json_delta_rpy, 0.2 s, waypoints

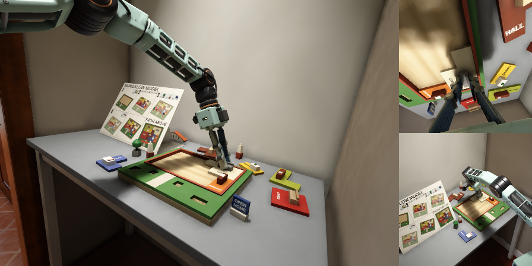R 713 -8 51, 11 -42 -90, 97 25 0, 19. Base. Camera 255 -361 283, 66 71 -24, 74 -66 10

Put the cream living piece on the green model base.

{"arm": {"position": {"x": -4.9, "y": -0.8, "z": -5.0}, "rotation": {"roll": 0.2, "pitch": 0.4, "yaw": -0.4}, "grip": 0.00}, "base": {"forward": -0.1, "left": 0.0, "turn_left": 0.0}}
